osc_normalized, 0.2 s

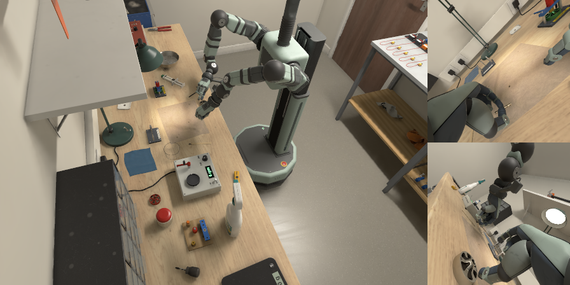R 516 21 54, 49 47 -73, 41 62 67, 40, tips 12 3 104, 13 76 106, 5 37 63, -8 34 56. L 547 153 41, 1 -10 -100, -100 -9 0, 0, tips 15 -32 90, 16 -44 92, 5 -37 55, -9 -35 48. Base. Camera 832 1123 1115, -21 -58 -79, -95 32 2

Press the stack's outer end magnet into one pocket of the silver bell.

[-0.001, 0.003, -0.021, 0.025, -0.048, 0.001, 0.00, 0.000, 0.000, 0.000, 0.000, 0.000, 0.000, 0.000, 0.000, 0.000, 0.000, 0.000, 0.000, -0.069, -0.077, 0.012, 0.151, -0.002, -0.348, 0.99, 0.000, 0.000, 0.000, 0.000, 0.000, 0.000, 0.000, 0.000, 0.000, 0.000, 0.000, 0.000, 0.000, 0.000, 0.000]
